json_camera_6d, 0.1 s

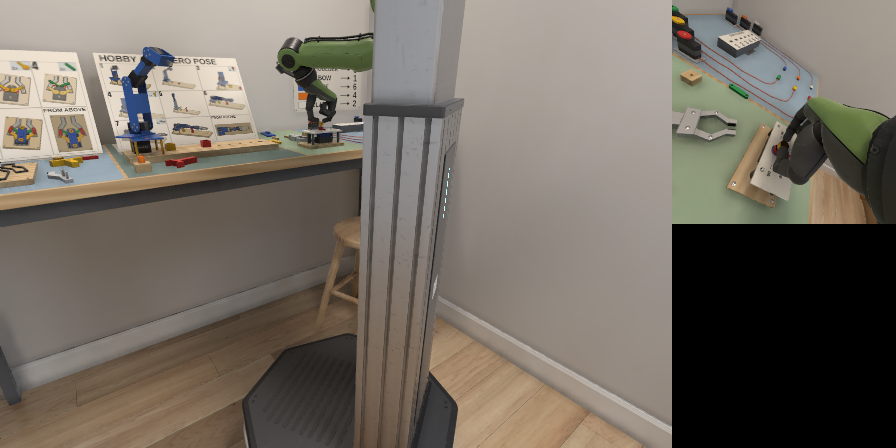R -45 -311 1121, -2 92 40, 83 -21 52, 4, tips 19 33 106, 18 59 108, 6 45 63, -10 43 56. Base. Camera 990, 0 -93 -37
{"arm": {"position": [-0.045, -0.311, 1.121], "rotation": [-0.561, -0.342, 0.754, 0.828, -0.208, 0.521], "gripper": 0.004, "thumb": [0.019, 0.033, 0.106], "index": [0.018, 0.059, 0.108], "middle": [0.006, 0.045, 0.063], "ring": [-0.010, 0.043, 0.056]}, "base": [0.000, 0.000, 0.000]}

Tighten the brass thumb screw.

{"arm": {"position": [-0.045, -0.311, 1.121], "rotation": [-0.566, -0.340, 0.751, 0.824, -0.210, 0.526], "gripper": 0.000, "thumb": [0.018, 0.035, 0.105], "index": [0.019, 0.055, 0.106], "middle": [0.006, 0.045, 0.063], "ring": [-0.010, 0.042, 0.056]}, "base": [0.000, 0.000, 0.000]}
